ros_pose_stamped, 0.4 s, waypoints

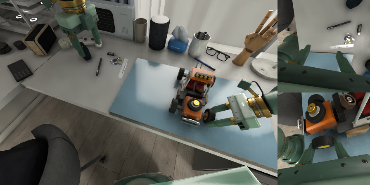R 334 -299 43, 15 68 -72, 85 -46 -26, 51. L 619 104 191, 0 0 -100, 78 -63 0, 74. Base. Head -9 56. Camera 211 -12 460, 55 -9 -83, -16 -99 0
right_pose: {position: {x: 0.3343, y: -0.2989, z: 0.0428}, orientation: {x: -0.821, y: -0.431, z: -0.241, w: 0.286}}
right_gripper: {position: 0.0515}
left_pose: {position: {x: 0.6185, y: 0.1035, z: 0.1911}, orientation: {x: -0.902, y: -0.432, z: 0.001, w: 0.001}}
left_gripper: {position: 0.0737}
base: {forward: 0.0000, left: 0.0000, turn_left: 0.000}
head: {pan: -0.163, tilt: 0.977}

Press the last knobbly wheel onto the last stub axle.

right_pose: {position: {x: 0.3338, y: -0.2988, z: 0.0423}, orientation: {x: -0.821, y: -0.431, z: -0.241, w: 0.286}}
right_gripper: {position: 0.0745}
